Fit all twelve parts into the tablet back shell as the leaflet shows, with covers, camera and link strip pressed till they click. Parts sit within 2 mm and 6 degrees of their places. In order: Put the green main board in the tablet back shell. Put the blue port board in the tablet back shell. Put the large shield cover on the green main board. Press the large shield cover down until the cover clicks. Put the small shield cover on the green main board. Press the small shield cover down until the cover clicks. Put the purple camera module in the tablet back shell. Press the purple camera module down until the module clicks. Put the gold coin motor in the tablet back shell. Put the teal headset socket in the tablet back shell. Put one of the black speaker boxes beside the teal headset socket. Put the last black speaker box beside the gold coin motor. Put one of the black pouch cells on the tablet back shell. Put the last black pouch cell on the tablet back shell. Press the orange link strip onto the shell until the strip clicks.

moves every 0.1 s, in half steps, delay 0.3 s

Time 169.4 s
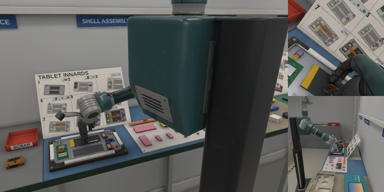C520 R436621458498600508460492591014t515532624i523561626m507561626r490541562l479540557e522560466

hold
R501496497t500497501r500499501
R501486497r500499501l501499501
R511474503t500500501
R528466509t500504500
R552472524e548480533
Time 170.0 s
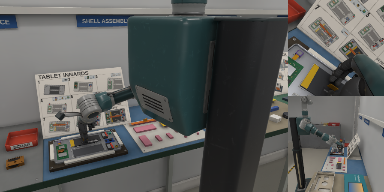C520 R436621458498600508460492591016t515529624i523561626m507561626r490541565l478540559e522560466

R576486533497500499500t500503499e572480538
R591496541496502497500e591482536
R600498543e603482532
R602500544497502499500e606478526
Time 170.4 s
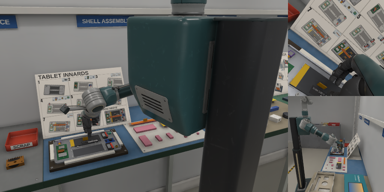C520 R442615460498600508460491591015t515531625i523561626m507561626r490540566l479539560e528557470

R602500544e609476519
R601500545e610470512
R601500545497500499500e612466504
R603500545496502497500e613462497
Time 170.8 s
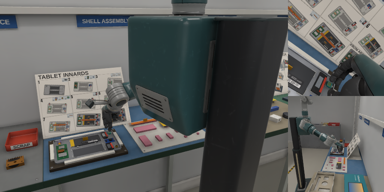C520 R463615470498600506461494592013t515532624i523561626m507561626r490540566l479539560e549553477

R603500545e608460488
R601500545497502499500e607456482
R601500545e603452475
R601498545
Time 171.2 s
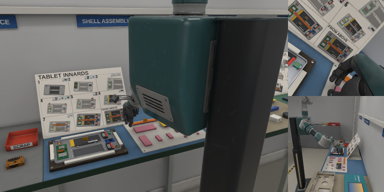C520 R486615480499600504462495592013t515532624i523561626m507561626r490540566l479539560e573546478

R603498545497502499500
R601498545
R595500543
R583500538497500499500
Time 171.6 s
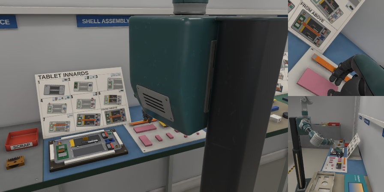C520 R508615491499600503463497593013t515532624i523561626m507561626r490540566l479539560e595536473

R569500530
R548504521
R528510509500502500500
R513510502
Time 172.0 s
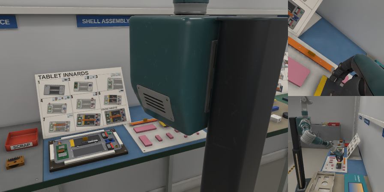C520 R528615500500600501463499593013t515532624i523561626m507561626r490540566l479539560e610527465

hold
R501500497
hold
hold
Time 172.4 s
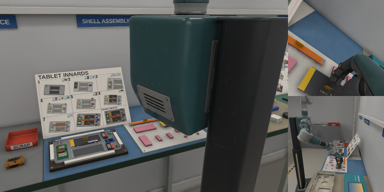C520 R536617504500600500464500593013t515532624i523561626m507561626r490540566l479539560e613525462

hold
R499504498
R497510499
R497514499
R499516498
R501514497
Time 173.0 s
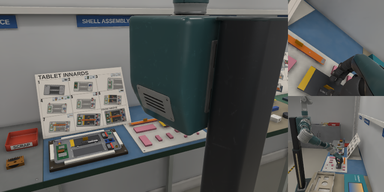C520 R536618504500600500464500593013t515532624i523561626m507561626r490540566l479539560e613525462

R500508496
R498502497
R499500498
hold
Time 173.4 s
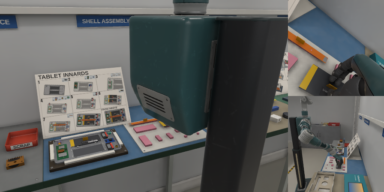C520 R536621504500600500464500593013t515532624i523561626m507561626r490540566l479539560e612526463

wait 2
Rt500504500i500493500m500494500
R500498496
Rt500504500i500492499m499494499
Rt500504500i500495499m499494499
Rt500504500m500496500
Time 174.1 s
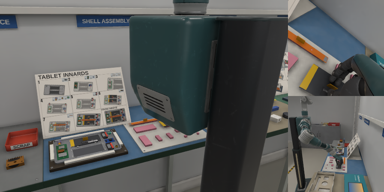C520 R536621504500600500464500593011t515533624i524559626m507559626r490540566l479539560e612527463

Rt500504500i500499500
Rt500503499i499498499m500499499
Rt501507497i499495498m499497497r500500498l500500498
Rt501511496i498494498m499495497r500500497
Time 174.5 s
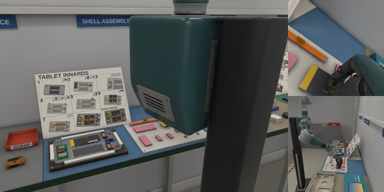C520 R536621504500600500464499593000t515537625i524552626m506552626r490540566l479539560e612527463

Ri499495498r500500497l501500497
Ri499494498r500500497
Rr500500497l501501497
Rr500500497
hold
